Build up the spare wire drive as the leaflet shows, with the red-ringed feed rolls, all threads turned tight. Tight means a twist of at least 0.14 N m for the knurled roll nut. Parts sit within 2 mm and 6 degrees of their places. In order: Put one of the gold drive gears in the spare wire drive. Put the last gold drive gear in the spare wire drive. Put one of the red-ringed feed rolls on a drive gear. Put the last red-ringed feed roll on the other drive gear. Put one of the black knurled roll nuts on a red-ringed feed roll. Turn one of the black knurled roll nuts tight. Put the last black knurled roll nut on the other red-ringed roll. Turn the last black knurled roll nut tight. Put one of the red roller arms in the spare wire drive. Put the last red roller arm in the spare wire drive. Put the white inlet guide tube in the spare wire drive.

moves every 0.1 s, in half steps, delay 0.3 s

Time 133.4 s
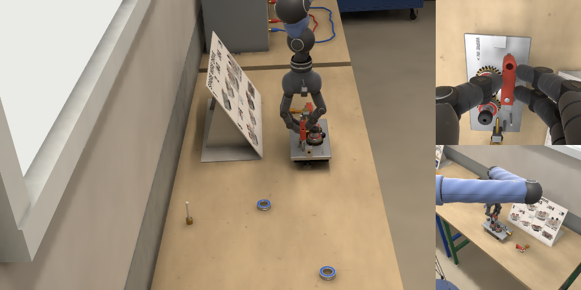C532 R543750675499600500400499508013t500482676i515518677m485517677e579628768

R503508497500500503500
R503506500502500501500
R501508498
R503514497
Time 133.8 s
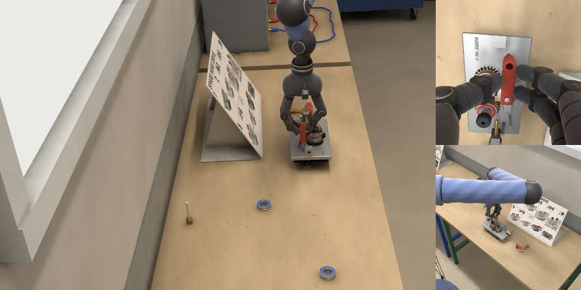C532 R543752675498600501400498507013t500482676i515518677m485517677e579629768

R504520498
R504520498
R501518498
R501516498
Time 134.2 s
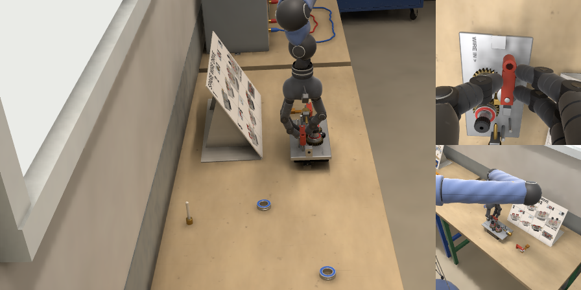C532 R543755675498600501400498507013t500482676i515518677m485517677e578630767

R503512500
R504508498
hold
hold
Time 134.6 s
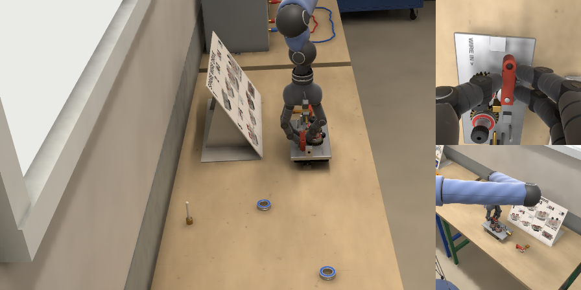C532 R543760675498600501400498507013t500482676i515518677m485517677e578634766

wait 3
Rt500505499i500496499m500496499
Rt500501500i500499500m500499500
Rt500499500i500501500m500502500
Rt500497500i500503500m500503500
R501498498
hold
Rt500499500i500501500m500501500
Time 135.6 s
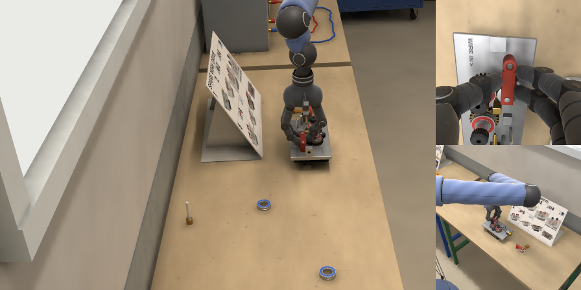C532 R543760675498600501400498507016t500481676i515519678m485519678e578634766

hold
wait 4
R503492497t500496500i500504500m500504500
R503486497t500495500e500490503
R503474500e504484508
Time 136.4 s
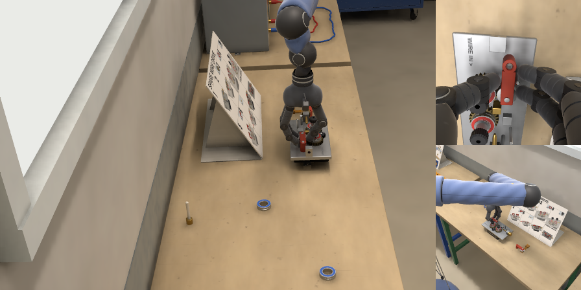C532 R543760675498600501400498507021t500478676i515521678m485521678e578634766

R503466500499500502500m500502500e508482512
R502458501495496506500
R505458507490490512500
R509466518482480522500
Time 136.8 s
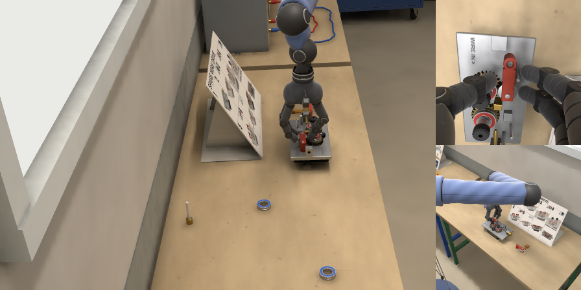C532 R543756675498600501400498507029t500473676i515525678m485525678e578631767

R510474529479468529500e617486594
R512484536481460533500e631488595
R511490537484456536500e639496586
R511498537488454537500
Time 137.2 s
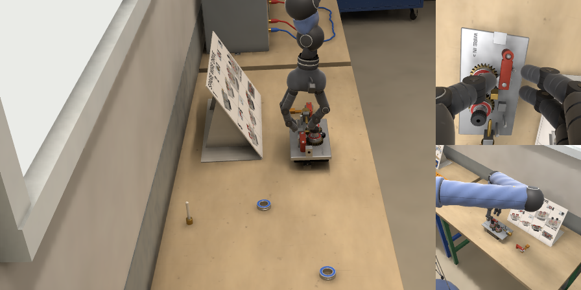C532 R544749678485598490401484494030t500473676i515525678m485526678e594628781

R510498539493454541500
R510500539496456543500
R510498542499458546500
R512500543504458547500
